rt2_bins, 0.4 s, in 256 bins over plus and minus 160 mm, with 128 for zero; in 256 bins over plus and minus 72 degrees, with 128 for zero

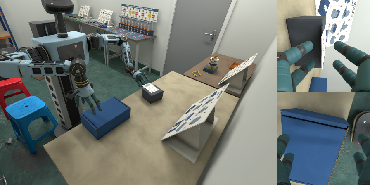R 492 -223 945, 10 0 -99, -99 -1 -10, 109, tips 19 -63 131, 19 63 131, -19 63 131, -19 -63 131. L 567 274 879, 92 -37 -8, 8 -3 100, 32, tips 19 24 131, 19 -25 131, -19 -24 131, -19 24 131. Base. Camera 986 -586 1460, -39 72 -58, 85 52 7

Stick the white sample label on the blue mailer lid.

0 128 128 128 128 128 128 4 128 128 128 128 128 128 128 128 128 128 128 128 135 125 128 128 128 128 213 128 123 128 128 131 128 128 132 128 128 124 128 128 128 128
